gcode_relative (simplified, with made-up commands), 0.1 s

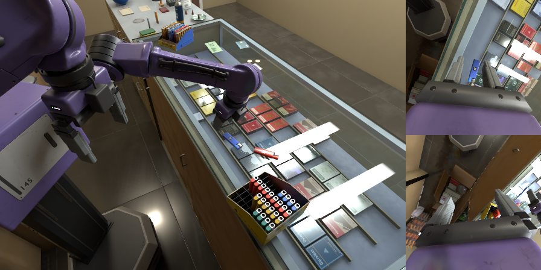R 424 13 300, 0 0 -100, 0 100 0, 94. L 570 324 85, -30 18 -94, 48 88 2, 44. Camera 713 -196 610, -26 63 -74, 94 33 -5

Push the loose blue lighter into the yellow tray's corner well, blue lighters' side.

T2 G91 G1 X8.0 Y-4.4 Z-6.1 A0.0 B1.0 C-1.2 S44.4
